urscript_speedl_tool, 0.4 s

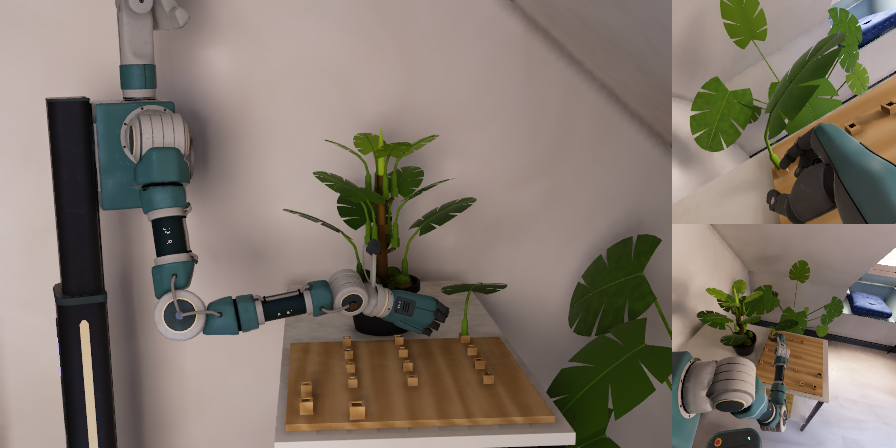R 192 509 1689, 42 43 79, 87 5 -49, 16, tips 15 25 124, 15 68 125, 6 44 74, -10 40 66, -21 39 60. Base. Camera 594, 0 19 98, 100 2 0

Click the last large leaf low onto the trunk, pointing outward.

speedl(in_tool([-0.001, 0.095, 0.018, -0.26, -0.03, 0.14]), a=5)
rq_move(213)
set_thumb([0.000, 0.000, 0.000])
set_index([0.000, 0.000, 0.000])
set_middle([0.000, 0.000, 0.000])
set_ring([0.000, 0.000, 0.000])
set_little([0.000, 0.000, 0.000])
set_base([0.000, 0.000, 0.000])
